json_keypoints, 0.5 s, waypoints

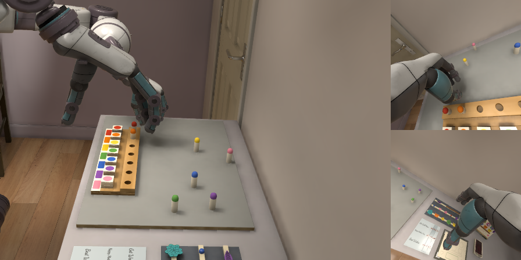R 616 -560 389, 0 0 -100, 100 0 0, 119, tips 21 -14 152, 30 130 154, 6 130 155. L 681 34 112, 6 -4 -100, -96 -27 -5, 25, tips 21 -35 153, 34 -81 155, 9 -81 154. Base. Camera 691 -1271 722, 10 89 -44, 99 -7 8
{"right": {"points": [615.1, -559.6, 509.0, 546.0, -559.8, 388.7, 685.0, -559.6, 389.2], "thumb": [21.3, -13.6, 151.9], "index": [29.9, 129.6, 153.6], "middle": [5.7, 130.3, 154.5]}, "left": {"points": [674.1, 39.2, 231.2, 659.7, 28.3, 110.5, 702.9, 40.2, 112.6], "thumb": [21.4, -35.4, 153.4], "index": [34.2, -80.9, 154.5], "middle": [8.7, -80.6, 154.1]}, "base": [0.0, 0.0, 0.000]}

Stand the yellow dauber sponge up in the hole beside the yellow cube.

{"right": {"points": [615.9, -559.7, 508.7, 546.8, -559.9, 388.5, 685.8, -559.6, 389.0], "thumb": [21.2, -13.5, 151.9]}, "left": {"points": [842.4, 8.6, 209.3, 821.7, 3.0, 89.2, 864.4, 14.3, 89.5], "thumb": [21.2, -35.9, 153.3], "index": [34.0, -80.1, 154.3], "middle": [9.4, -80.3, 154.1]}, "base": [0.1, 0.0, 0.000]}
